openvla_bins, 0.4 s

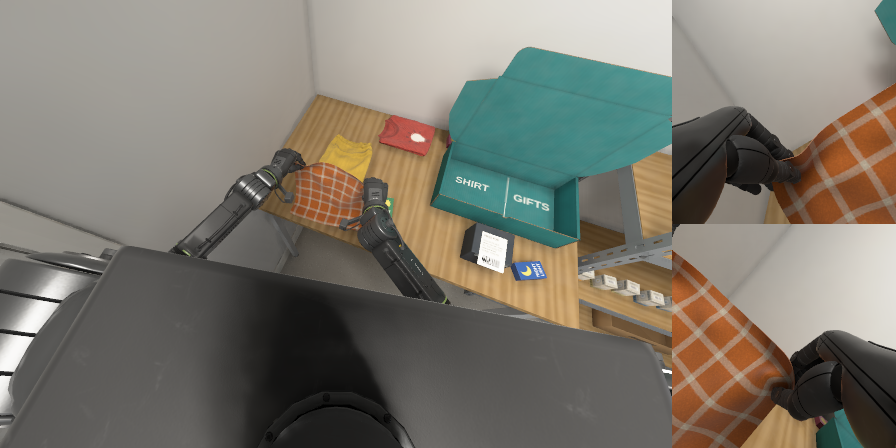R 94 -101 669, 4 -14 99, 7 -99 -14, 0, tips 13 39 102, 17 48 105, 3 45 104, -11 42 102, -23 43 91. L -106 -183 690, 36 -10 93, -25 95 20, 0, tips 13 -34 106, 18 -42 105, 7 -40 107, -10 -38 102, -23 -40 92. Base. Camera 1538, 0 -41 -91

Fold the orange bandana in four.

128 127 129 128 128 128 0 128 128 128 128 128 128 128 128 128 128 128 128 128 128 128 128 128 129 128 128 128 0 128 128 128 128 128 128 128 128 128 128 128 128 128 128 128 128 128 128
